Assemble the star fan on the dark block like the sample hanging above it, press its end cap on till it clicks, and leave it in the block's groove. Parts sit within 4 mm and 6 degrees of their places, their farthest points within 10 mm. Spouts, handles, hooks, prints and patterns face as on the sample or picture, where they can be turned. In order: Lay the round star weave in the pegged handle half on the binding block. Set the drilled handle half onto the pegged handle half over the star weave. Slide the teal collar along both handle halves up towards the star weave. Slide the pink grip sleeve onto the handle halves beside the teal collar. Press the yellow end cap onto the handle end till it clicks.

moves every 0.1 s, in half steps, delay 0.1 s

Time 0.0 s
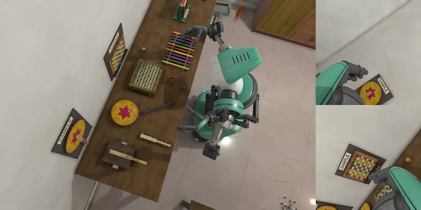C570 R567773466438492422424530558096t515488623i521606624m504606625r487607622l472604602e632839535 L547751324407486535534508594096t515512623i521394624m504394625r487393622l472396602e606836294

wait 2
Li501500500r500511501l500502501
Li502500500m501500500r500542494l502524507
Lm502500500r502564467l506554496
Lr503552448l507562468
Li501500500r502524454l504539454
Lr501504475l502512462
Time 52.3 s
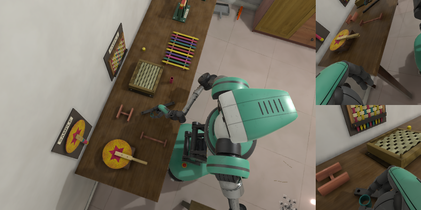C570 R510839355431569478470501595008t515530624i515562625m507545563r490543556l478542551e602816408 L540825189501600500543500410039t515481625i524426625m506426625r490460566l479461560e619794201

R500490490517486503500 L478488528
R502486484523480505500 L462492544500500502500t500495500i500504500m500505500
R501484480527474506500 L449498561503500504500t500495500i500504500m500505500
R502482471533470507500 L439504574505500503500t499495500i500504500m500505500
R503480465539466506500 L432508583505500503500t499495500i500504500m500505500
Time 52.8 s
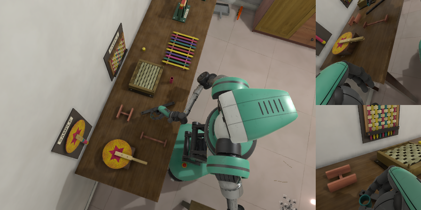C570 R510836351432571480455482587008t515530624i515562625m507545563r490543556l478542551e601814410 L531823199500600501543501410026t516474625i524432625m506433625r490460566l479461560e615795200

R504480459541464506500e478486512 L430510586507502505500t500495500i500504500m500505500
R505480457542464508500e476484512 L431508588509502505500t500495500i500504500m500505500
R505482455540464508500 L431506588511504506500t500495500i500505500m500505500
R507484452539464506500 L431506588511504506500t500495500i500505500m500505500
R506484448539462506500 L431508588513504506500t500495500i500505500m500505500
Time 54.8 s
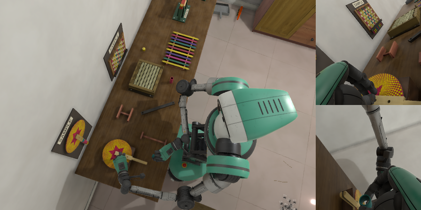C570 R514829281427569498458453422008t515530624i515562625m507545563r490543556l478542551e562802389 L465836285489591540527541413000t515456623i524447626m505449625r490459560l479460554e556806227

R488524449521478503500e474482462 L500518500t500496499m501502499
R489520469514484502500 Lt500496499
R494512489
hold
L502500500
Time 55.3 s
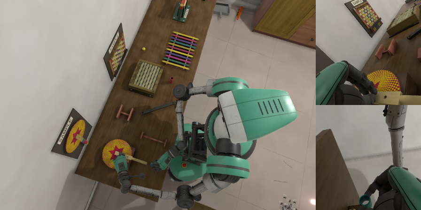C570 R512834271426567498471465411008t515530624i515562625m507545563r490543556l478542551e556798379 L465839285488591540527542413000t516456624i524447626m507449625r490459560l479460554e556807228

R500500500
Lt500497499m499502500
hold
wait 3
L500504502
L501510504t500496499m500502499
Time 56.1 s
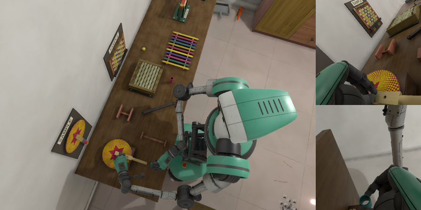C570 R512834271426568498471465411008t515530624i515562625m507545563r490543556l478542551e556798379 L465839285488591540527542413000t516456624i524447626m506449626r490459560l479460554e556807228

L501512506t500494498i499503499m500503498r500500501l500500501
Lt500497499i499502499m500502499r500499500
L500506502t501491497i499505498m500505497
L500508502t502485494i498508497m499508496r500499498l500500499
L500508502t502484492i498509496m499508495r500499497l500499498
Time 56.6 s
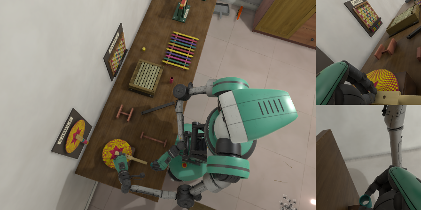C570 R512834271426568498471465411008t515530624i515562625m507545563r490543556l478542551e556798379 L465841285488591540527542413000t516454624i524447625m506449625r490458560l479460555e556807229

L500508502t502485493m499508496
Lt501490495i498507497m500505497r500499497l500499498
Lt500499499i499502499m501501500l500499498
Lt500502500i499501500m501499501
Lr500501501l501501500
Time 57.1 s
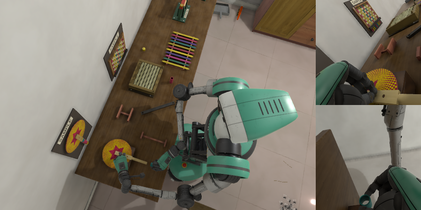C570 R512834271426568498471465411008t515530624i515562625m507545563r490543556l478542551e556798379 L465841285488591540527542413000t516453622i524446625m505450625r490457557l478458552e556807229

Lt500495497i499505498m500503498r500501503l501501502
R498510500 Lt501488495i498508497m499506497r500501502l501501501
R496528503 L500508502t501487494i498508496m499507496r499499500
R493542505 Li498507497r499499498l500499498
R489548506 L501508504
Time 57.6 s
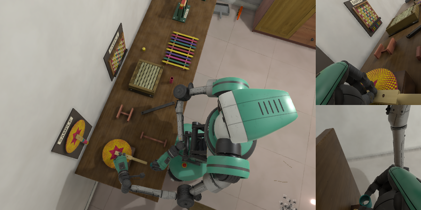C570 R511838271426568498471465411008t515530624i515562625m507545563r490543556l478542551e556799379 L465841285488591540527542413000t515452622i524447625m504451624r490458558l479459553e556807229

R483538507 Lt502488495i498507497r500499498
R481520507 L500508502500500500500i498508497
R481504507e494490503 Lm501505498
R481500507 L500510502t502488495
R481500505
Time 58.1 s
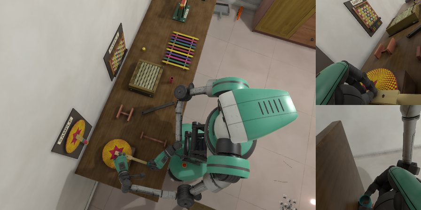C570 R507844273426567498471465411008t515530624i515562625m507545563r490543556l478542551e558801379 L465841285487591540526542413000t515451621i525447625m504452623r490457556l478458551e556807229

R483500505t505532487 Lt501488496m501505498
R486498504 Li497509497
hold
hold
R492500503 Lm501506497
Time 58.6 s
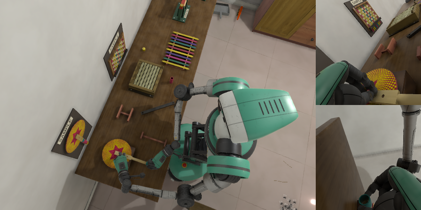C570 R505844273427568497471465411008t517530624i515562625m507545563r490543556l478542551e557800379 L465841285487591540526542413000t516450622i525446626m505451624r490457556l478458551e556807229

hold
R486500504
R479500507
R470500513
R462500516t500531487
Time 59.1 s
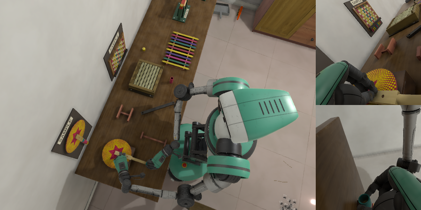C570 R504844273427568497471465411008t520531624i515562625m507545563r490543556l478542551e557799379 L465841285487591540526542413000t517450622i525446626m506451624r490457556l478458551e556807229

R458502517 L500512500
R456502517t494531487
R454502519
R452502520
R462502514e490488502
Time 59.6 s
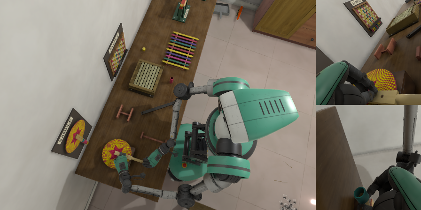C570 R497844276427568497471465411003t519534624i516558624m507545562r490543556l478542551e556798380 L465841285487591540526542413000t517450622i525446626m506451623r490457556l478458551e556807229

R462500514
R462500514
R460500514 L498514502
R460502516 L498512502
R462502514t497529487i505475488
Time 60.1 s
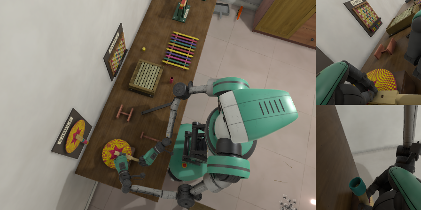C570 R491844278427568497471465411003t519533624i516558624m507545562r490543556l478542551e555796381 L465841285487591540526542413000t517450622i525446626m506451623r490457556l478458551e556808229

R460502516
R460500516
R460500516
R462500514
R464500514t497528488
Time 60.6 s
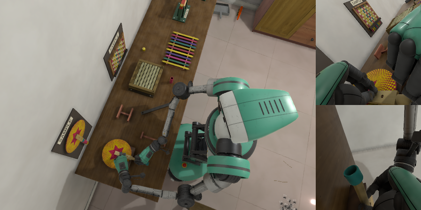C570 R484844280427568497471465411003t518534624i516558624m507545562r490543556l478542551e554795380 L465841285487591540526542413000t517450622i525446626m506451623r490457556l478458551e556808229

R468500513
R474500512
hold
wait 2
R489502506t498515495i502487495
R493502505t501500500i500499500
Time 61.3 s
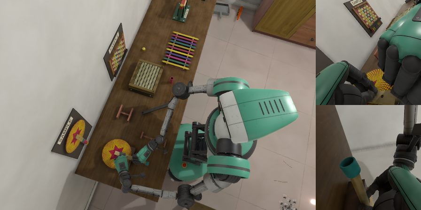C570 R481844281427568497471464411003t517533624i516558624m507545562r490543556l478542551e553794380 L465841285487591540526542413000t517450622i525446626m506451623r490457556l478458551e556808229

R496500503t500499500i500501500
R500498502t500498500i500501500
R506486501t499498500i500501500e493486507
R512470502t500498500i500502500
R515452504t499491500i500509500m500499504r500498504l501498502
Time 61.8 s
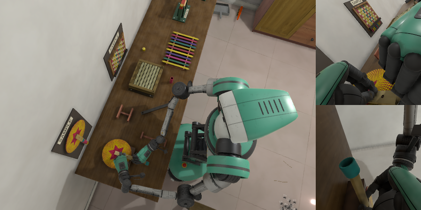C570 R482843281426567498471465411007t518531624i516561625m507545562r490543556l478542551e553794381 L465841285487591540526542413000t517450622i525446626m506451623r490457556l478458551e556807229

R515440506t498487500i499515500l500499503
R515434504t498488500i499513501m500499508r500498507l501498505
R513436504m500499507l500499503e485460519
R508448501m500500506r500500504
R504464501i500501500m500500504r500500502l500500502
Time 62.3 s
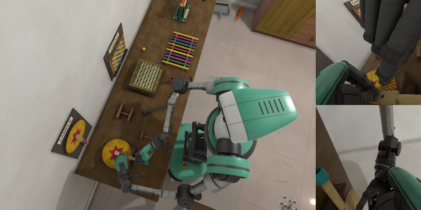C570 R486827282426567497471465411027t516518624i515575625m507543570r490541562l478540556e550785386 L465841285487591540526542413000t517450622i525446626m506451623r490457556l478458551e556807229

R502482500r500500502
R500494500r500500502
Rl500500502
hold
hold
hold
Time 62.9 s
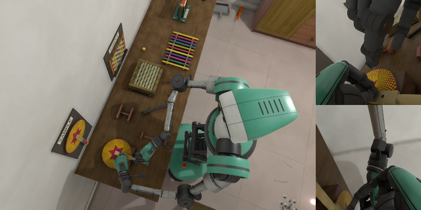C570 R487822283426568498471465411028t516517624i515576625m507543574r490541566l478540559e549783387 L465841285487591540526542413000t517450622i525446626m506451623r490457556l478458551e556808229

R496500499l501499501
hold
hold
R498502500
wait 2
R513510494502500502500
R531520489503500504500
R546530483503500508500
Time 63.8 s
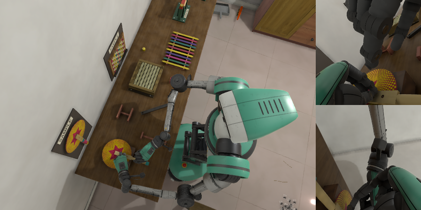C570 R487823282426567498471465411028t515517624i515576625m507543574r490541566l479539560e549783387 L465841285487591540526542413000t517450622i525446626m506452623r490457556l478458551e556807229

R555536479504500510500
R561540476505500509500e515536481
R561540478505500509500e515532477
R563540476504500510500e516534475
R559542479504500510500
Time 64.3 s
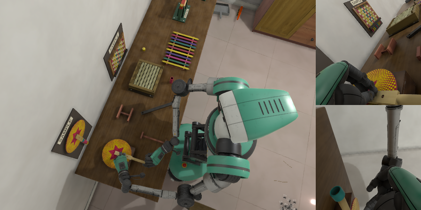C570 R502832277421561500474466410028t515517624i515576625m507543574r490541566l479539560e553792383 L465841285487591540526542413000t517450622i525446626m506451623r490457556l478458551e556807229

R536540482503500508500
R508538489503500506500
R487532494
R476526500
R472518502
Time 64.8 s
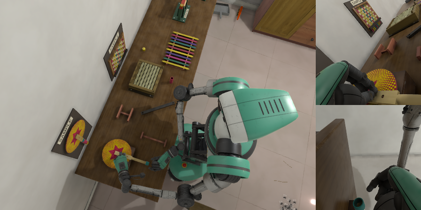C570 R509842273417556502476467409028t516517624i515576625m507543574r490541566l479539560e557799378 L465841285487591540526542413000t517450622i525446626m506451623r490457556l478458551e556807229

R478512501
R488506500
R496502499
hold
hold
Rt499505500i500495500
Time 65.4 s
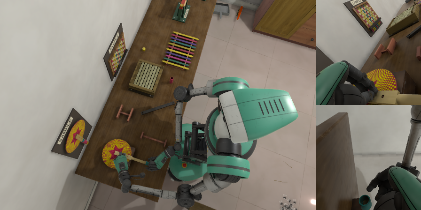C570 R505845274417556502476467409028t516517624i515576625m507543574r490541566l479539560e557800377 L465841285487591540526542413000t517450622i525446626m506451623r490457556l478458551e556807229

hold
Ri500495500
Rt500504500i500494500
Ri500494500
Rt500504500i500494500
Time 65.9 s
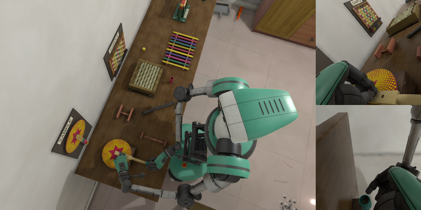C570 R505845274417556502476467409019t515522624i515570626m507543574r490541566l479539560e557800377 L465841285487591540526542413000t517450622i525446626m506451623r490457556l478458551e556807229

Rt500504500i500494500
Rt500504500i500494500
Rt500504500i501494500
Rt500504500i500499499
Rt500501500i500500499
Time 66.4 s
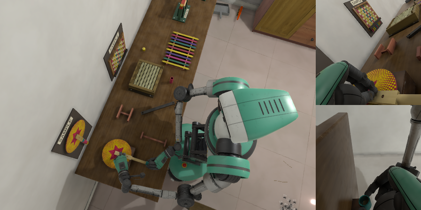C570 R505845274417556502476467409011t515527624i515563626m507543574r490541566l479539560e557800377 L465841285487591540526542413000t517450622i525446626m506451623r490457556l478458551e556807229

Rt501510497i502486496m500500499r500500499l500500499
Rt502521493i504474491m500500497r500500497l500500497
Rt503530488i506467485l501500497
R498502500m500500497r500500497
Rm500500497r500500497l501501497
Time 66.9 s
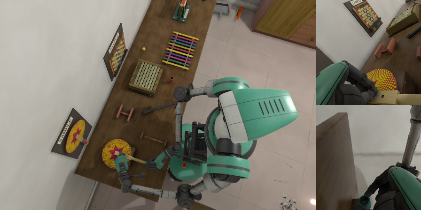C570 R505844274417556502476467409008t515529624i515561625m507543571r490541563l479539557e557800377 L465841285487591540526542413000t517450622i525446626m506451623r490457556l478458551e556807229

Rm500500497
Rm500500497r500500497
Rm500500497r500500497l500500498
R498500500499500494500
R496498501498500486500m500500497r500501497l500500498e491486505
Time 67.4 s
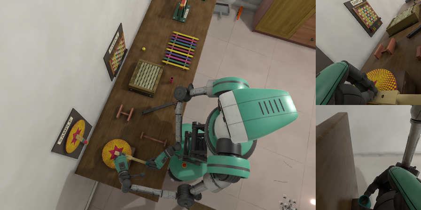C570 R505845274417556502476467409008t514530624i516561626m507543567r490540559l479540554e557800377 L465841285487591540526542413000t517450622i525446626m506451623r490457556l478458551e556807229

R496496501495498479500t504526491i504472488m500500497l500501498
R496494501492498477500t503517495i503480493
R494494503493500481500t503512497i502485495m500501498r499501499
R492496503496500484500i501485495l500501499
R490498504t502514496r499501499
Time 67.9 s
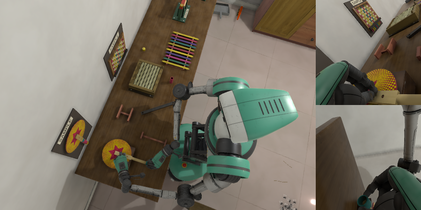C570 R504844274428569498471467410009t516528624i517561626m507544563r490542557l479541551e555797379 L465841285487591540526542413000t517450622i525446626m506451623r490457556l478458551e556807229

R486498504499500496500t502517495i501482494m500501499r500501499
R483500507t502521493i502479492
R498500500500500500500t503525491i504475489r500501500
Rt502527490i505474489
hold
